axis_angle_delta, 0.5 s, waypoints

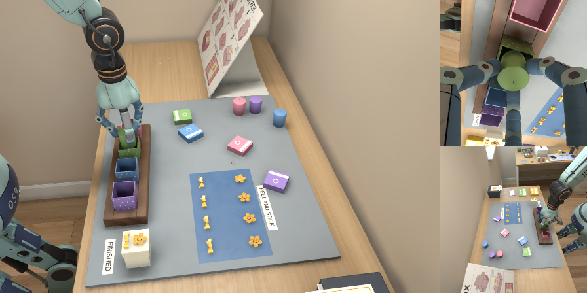R 361 36 105, 3 -3 -100, 96 -27 3, 33, tips 0 -25 146, 21 12 146, -21 12 146. Base. Camera 438 -690 673, 15 74 -66, 98 -20 1

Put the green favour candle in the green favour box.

position: 0.0 0.0 -1.6; rotation: 0.99 0.14 -0.09 0.8; gripper: 1.9; thumb: 0.0 0.6 -0.2; index: -0.6 -0.4 -0.2; middle: 0.6 -0.4 -0.3
base: 0.0 0.0 0.0
